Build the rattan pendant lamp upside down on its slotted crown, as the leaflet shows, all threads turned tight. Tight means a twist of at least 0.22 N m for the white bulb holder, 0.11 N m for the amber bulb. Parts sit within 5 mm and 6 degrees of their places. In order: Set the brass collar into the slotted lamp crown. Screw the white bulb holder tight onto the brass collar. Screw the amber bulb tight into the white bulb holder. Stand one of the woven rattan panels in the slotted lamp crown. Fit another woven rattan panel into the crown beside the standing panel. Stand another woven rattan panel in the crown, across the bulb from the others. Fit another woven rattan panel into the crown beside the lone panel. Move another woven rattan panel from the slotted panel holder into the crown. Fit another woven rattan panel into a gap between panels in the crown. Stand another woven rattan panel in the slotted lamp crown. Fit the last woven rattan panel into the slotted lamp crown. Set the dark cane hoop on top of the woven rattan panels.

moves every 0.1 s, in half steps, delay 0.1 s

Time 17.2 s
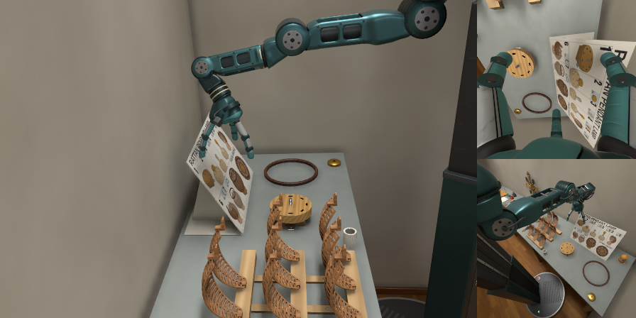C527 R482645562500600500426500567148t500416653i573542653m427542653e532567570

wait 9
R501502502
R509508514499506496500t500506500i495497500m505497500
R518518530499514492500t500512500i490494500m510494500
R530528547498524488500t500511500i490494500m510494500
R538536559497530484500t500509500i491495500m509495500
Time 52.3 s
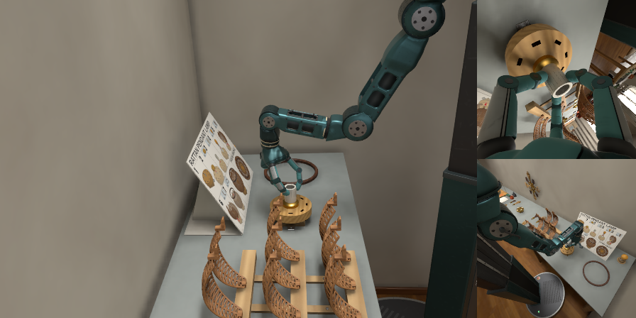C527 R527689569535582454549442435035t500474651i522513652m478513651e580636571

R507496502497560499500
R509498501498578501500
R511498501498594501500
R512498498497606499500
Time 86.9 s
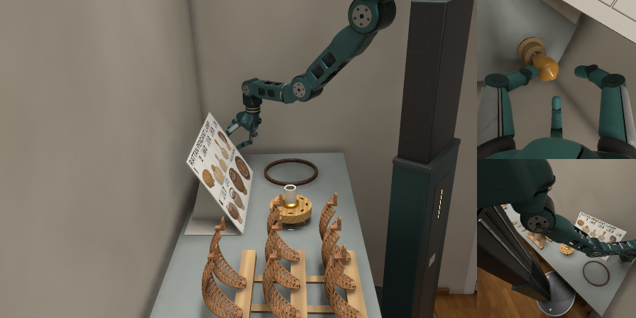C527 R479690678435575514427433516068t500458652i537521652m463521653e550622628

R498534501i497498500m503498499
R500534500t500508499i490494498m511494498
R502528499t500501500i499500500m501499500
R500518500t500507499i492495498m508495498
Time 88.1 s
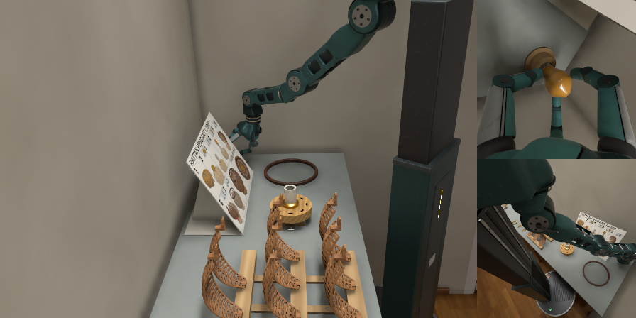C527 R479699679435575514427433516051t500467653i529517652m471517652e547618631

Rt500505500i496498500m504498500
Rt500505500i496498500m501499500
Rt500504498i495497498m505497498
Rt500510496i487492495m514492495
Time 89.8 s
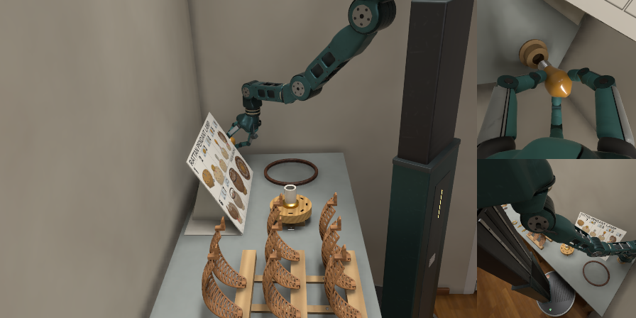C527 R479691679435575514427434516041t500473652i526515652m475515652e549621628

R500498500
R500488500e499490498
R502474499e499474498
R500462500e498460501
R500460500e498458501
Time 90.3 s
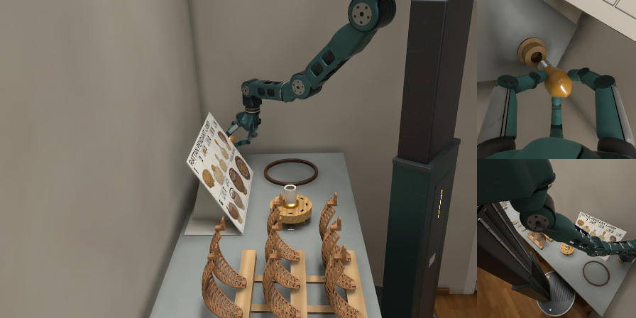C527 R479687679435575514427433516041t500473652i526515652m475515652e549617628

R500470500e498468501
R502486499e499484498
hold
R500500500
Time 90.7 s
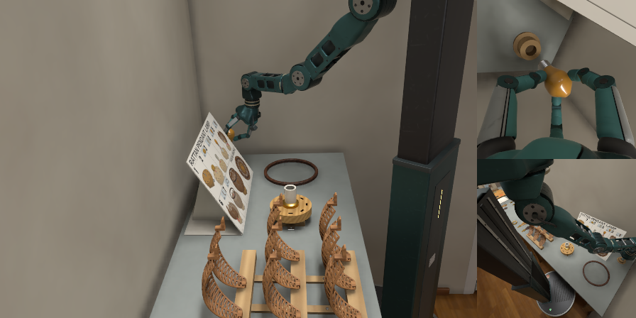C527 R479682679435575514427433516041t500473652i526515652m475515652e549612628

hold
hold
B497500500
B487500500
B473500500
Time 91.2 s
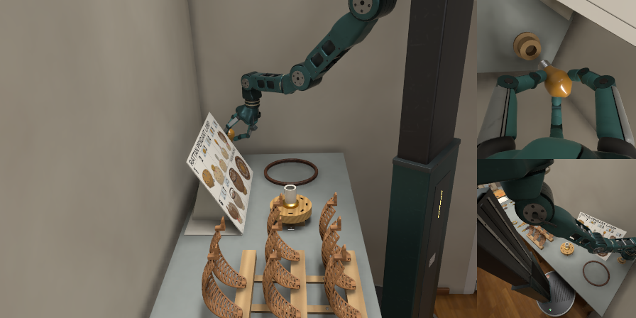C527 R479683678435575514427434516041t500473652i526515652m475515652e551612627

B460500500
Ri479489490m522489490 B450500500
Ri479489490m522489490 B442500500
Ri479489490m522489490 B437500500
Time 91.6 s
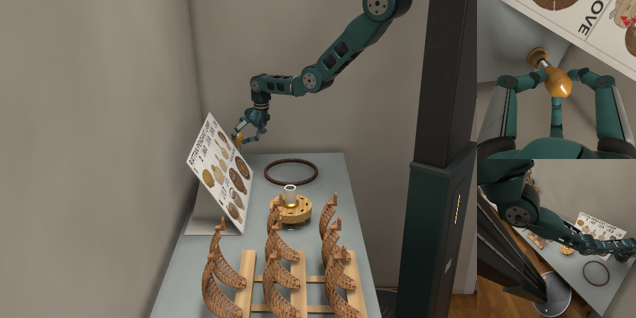C527 R490683668435575514427434516041t500473652i526515652m475515652e561612618

Ri479489490m522489490 B436500500
Ri479489490m522489489 B439500500
Ri479489490m522489489 B446500500
Rt500515494i479489490m522489490 B456500500
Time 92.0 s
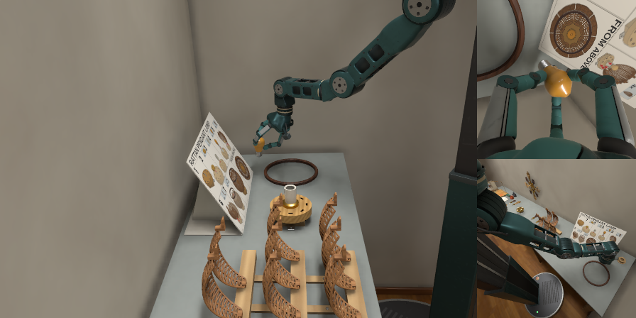C527 R513682648435575514427433516041t500473652i526515652m475515652e585613596

Ri478489490m522489490 B467500500
R495504504499500498500i478489490m522489490 B481500500
Ri478489490m522489490
Ri478490490m522489490
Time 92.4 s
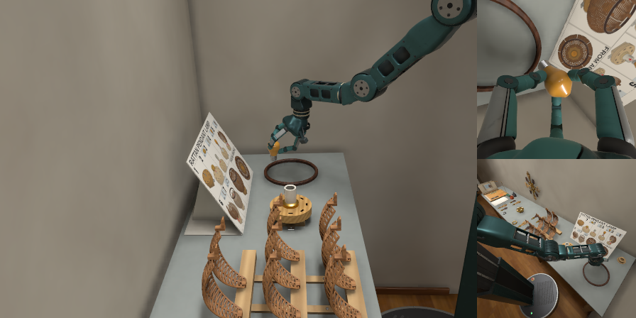C527 R522682639435575514427433516041t500473652i526515652m475515652e592612590

Ri478490490m522489490
Ri478490490m522489490
Ri478490490m522489490
Ri478490490m522489490
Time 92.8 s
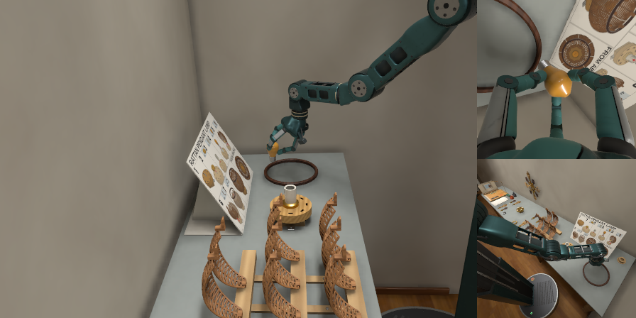C527 R521683641435575514427434516041t500473652i526515652m475515652e591612590

Ri478490490m522489490
Ri478490490m522489490
Ri478490490m522489490
Ri478490490m522489490
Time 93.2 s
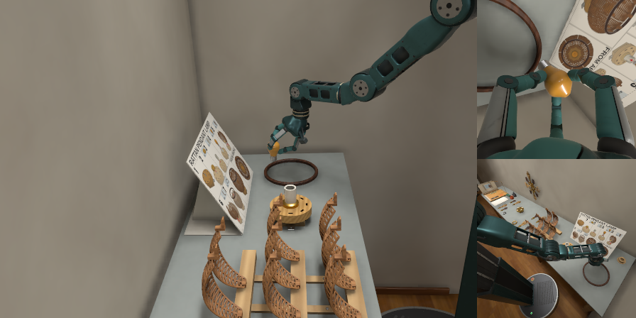C527 R521682640435575514427434516041t500473652i526515652m475515652e591612590

Ri478490490m522489490
R503496489500504500500i478490490m522489490
R503492476500508500500i478490490m522489490
R501490456500512500500i478490490m522489490
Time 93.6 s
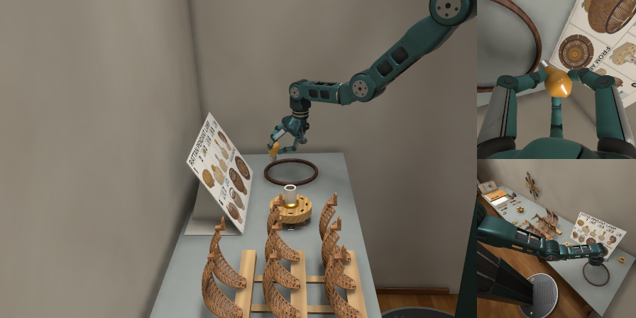C527 R521682639436575515427434517041t500473652i526515652m475515652e593615587

R501486439497516499500i478490490m522489490
R503480417497522499500i478490490m522490490
R507472397500528500500i478490490m522490490
R509468382500530500500i478490490m522490490
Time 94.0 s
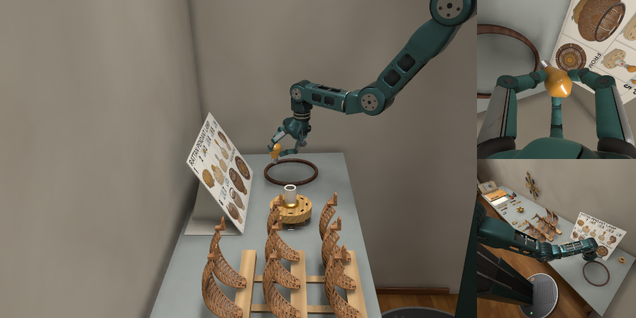C527 R522678625439576523430435528041t500473652i526515652m475515652e599624574

R509466377500530500500i478490490m522490490
R508466374501528502500i478490490m522490490
R508470374501526502500i478490490m522490490
R509476376501524502500i478490490m522490490
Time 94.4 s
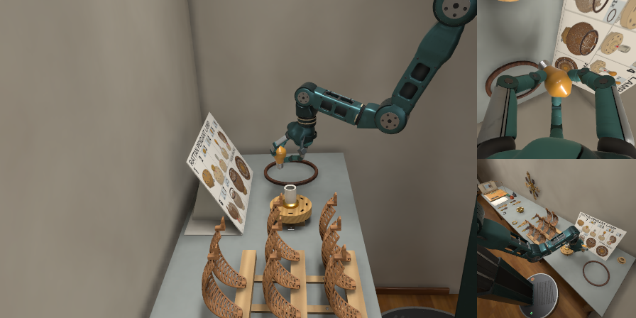C527 R525671599445575537437434542041t500473652i526515652m475515652e606630559

R510482381501522502500i478490490m522490490
R510490394498516501500i478490490m522490490
R508500413496510499500i478490490m522490490
R505506436495508497500i478490490m522490490
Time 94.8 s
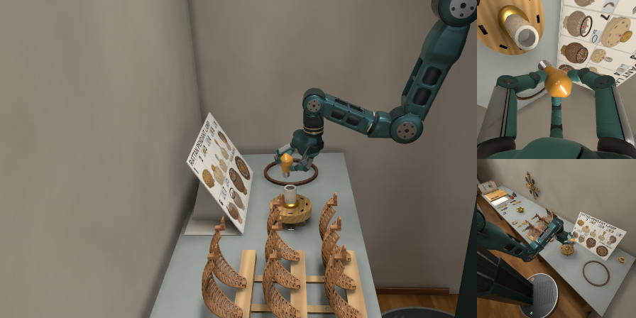C527 R528668575451575544444434550041t500473652i526515652m475515652e609632551

R503506457i478490490m522490490
R502504479497502499500i478490490m522490490
R500502494i478490490m522490490
Ri478490490m522490490
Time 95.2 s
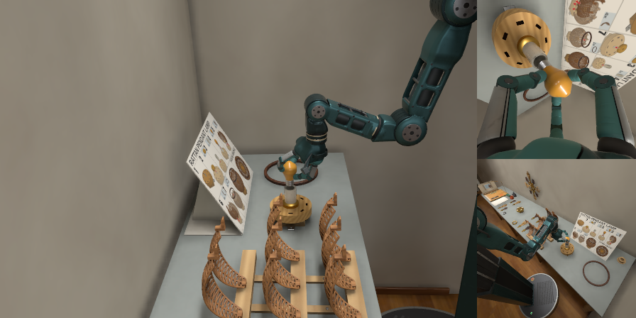C527 R529669567454577545445436553041t500473652i526515652m475515652e609632549

Ri478490490m522490490
R500500500i478490490m522490490
R500502500i478490490m522490490
R501504502497500499500i478490490m522490490
R503506501i478490490m522490490
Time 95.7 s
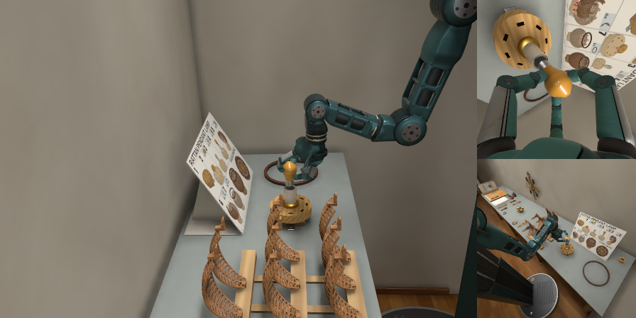C527 R529669567453577544445436554041t500473652i526515652m475515652e609632549

R501506502498500501500i478490490m522490490
R501514502i478490490m522490490
R500520500i478490490m522490490
R502518499i478490490m522490490
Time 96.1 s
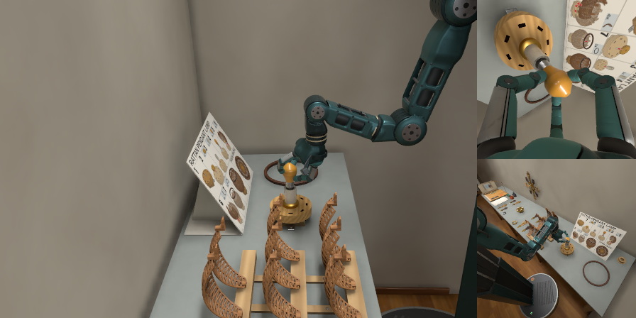C527 R529672567454577543445437554041t500473652i526515652m475515652e610632550

R500514500i478490490m522490490
Ri478490490m522490490
Ri478490490m522490490
Ri478490490m522490490
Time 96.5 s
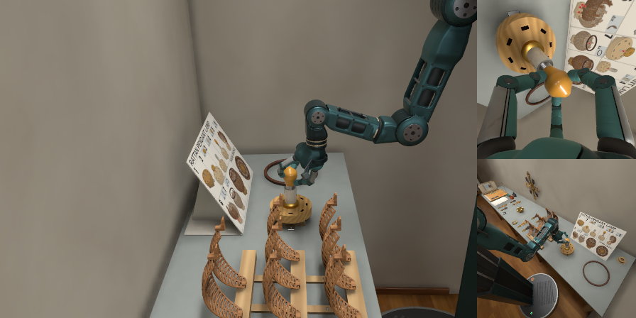C527 R529674567453577543445436554041t500473652i526515652m475514652e610632550

Ri478490490m522490490
Ri478490490m522490490
R500502500500510500500i478490490m522490490
R497502499500522500500i478490490m522490490
R495502497500538500500i477490490m522490490
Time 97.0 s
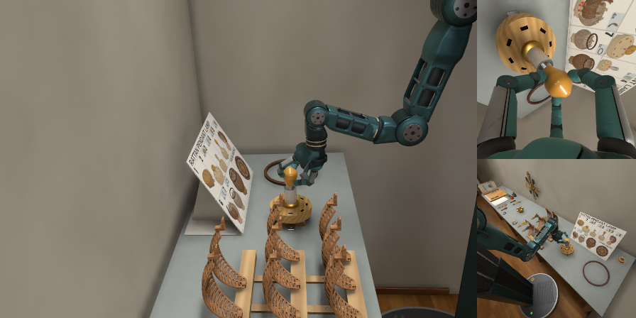C527 R529674567457577547449436558041t500473652i526515652m475514652e609632549

R495502497500556500500i478490490m522490490
R491502497498578501500i478491490m522491490
R489502497498596501500i477490490m522491490
R487502500498608501500i477491490m522491490
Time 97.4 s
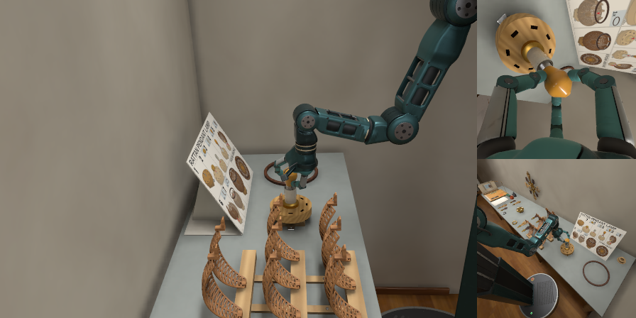C527 R528674567487577562486436576041t500473652i526515652m475515652e598628547

R486502502500614500500i477491490m522491490
R487502506498618501500i478491490m522491490
R488502508498618501500i478491490m523491490
R490502509498614501500i478491490m523491490
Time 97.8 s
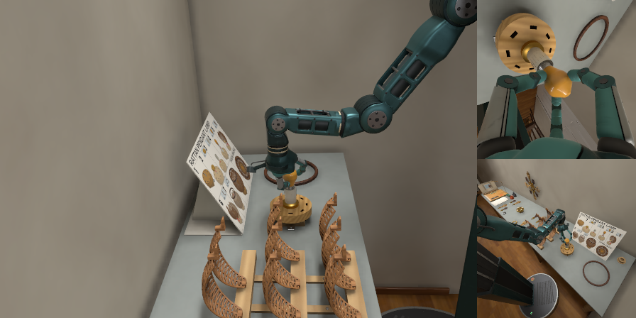C527 R527674567538577551548436560041t500473652i525515652m475515652e579616549

R493502511501608502500i478491490m522491490
R497502509501592502500i478491490m522491490
R499502509501576502500i478491490m523491490
R500502506500556500500i477491490m523491490
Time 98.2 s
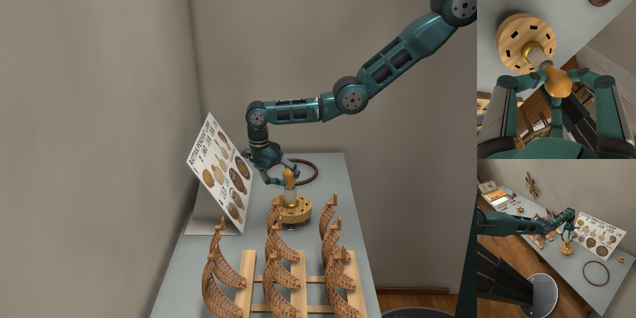C527 R526674568561577518575437520041t500473652i525515652m475515652e570607554

R501502504500536500500i477491490m523491490
R501502502500520500500i477491490m523491490
Ri477491490m523491490
Ri477491490m523491490
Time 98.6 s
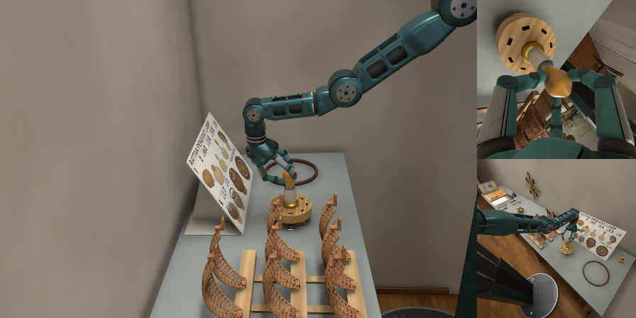C527 R526674568564577503577436502041t500473652i525515652m475515652e567603558

Ri477491490m523491490
Rt500513495i480492492m520492492
Rt500505498i491497497m508497497
R502502499500498500500t500499500i500500501m500500501
Rt500499500i501500500m499500500
R502502499500496500500t500498500i501501500m499501500
R502502499500490500500t500498500i502501500m499501500
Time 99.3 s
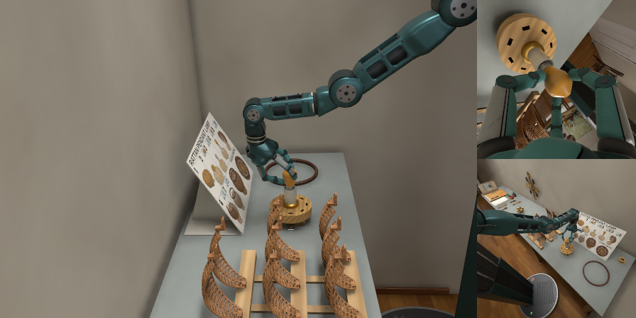C527 R526674568563577503577437502045t500471652i527516652m473516652e567603558

R501500497500480500500t500495500i504502500m497502500
R503500495500462500500t500493500i505503500m494503500
R502500493500444500500i503502500m496503500
R503500491500424500500i502501500
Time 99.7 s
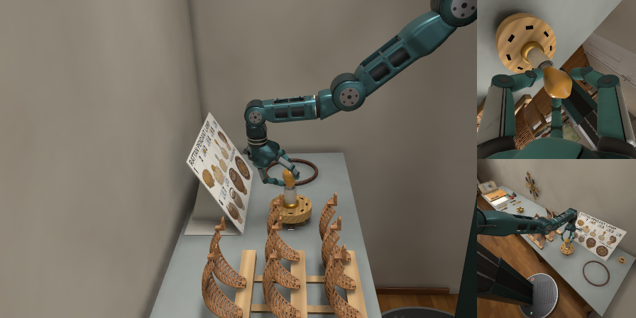C527 R526675568560577520574437523056t500464652i532518652m468518652e570607554

R505500490500406500500
R509500489500394500500
R512500492500388500500
R513500496500386500500
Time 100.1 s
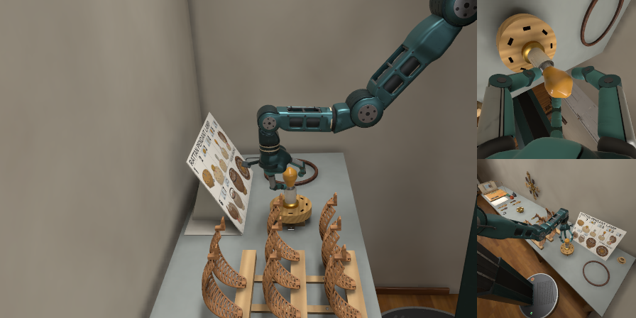C527 R527675567536578552546437562058t500463652i532519652m468519652e578616549

R512498498499384498500
R511498501499384498500
R511500503502384499500
R511500507502384499500
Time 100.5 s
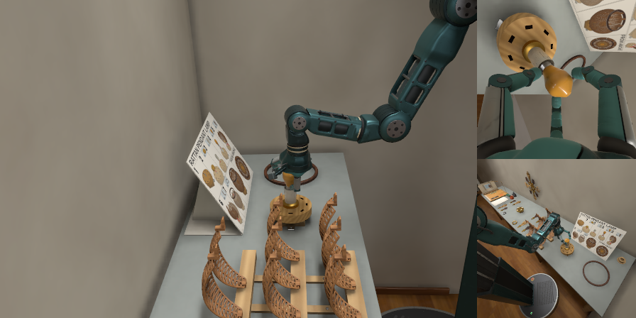C527 R528674567485578561483437576058t500463652i532519652m468519652e597627547

R509500510502386499500
R506500511500388500500
R503500510500392500500
R501500510502392499500
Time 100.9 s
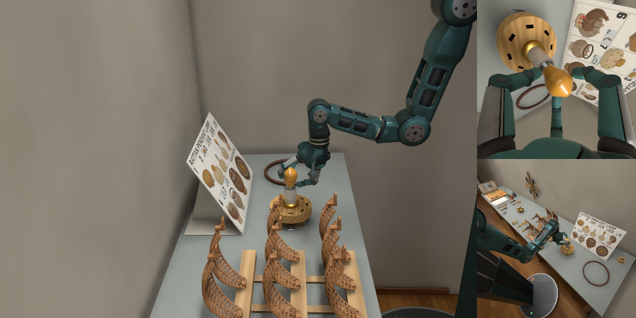C527 R529674568444577530433437539058t500463652i532519652m468519652e612633550

R501500510502392499500
R499500511502390499500
R495500512502388499500
R493500511502386499500
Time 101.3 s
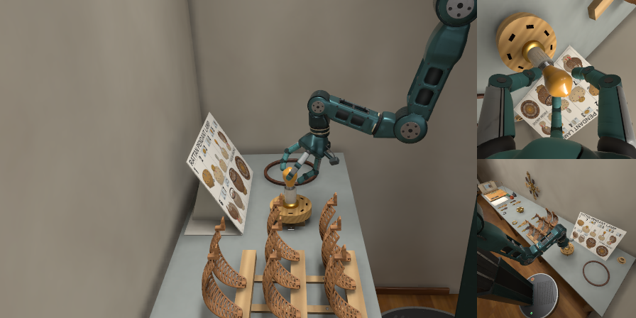C527 R529674569442577476428437471058t500463652i532519652m468519652e611632557

R492500509502386499500
R490500507500384500500
R489500506500384500500
R488498502503384501500
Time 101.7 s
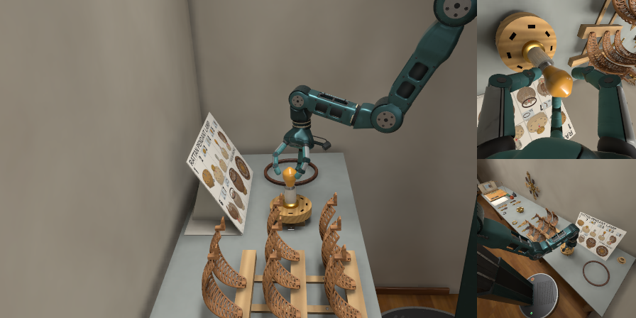C527 R528674570473577442467436431058t500463652i532519652m468519652e600627563

R487498500503384501500
R489500497503386501500
R490500495500392500500
R492500494500402500500t500504500i496498500m504498500
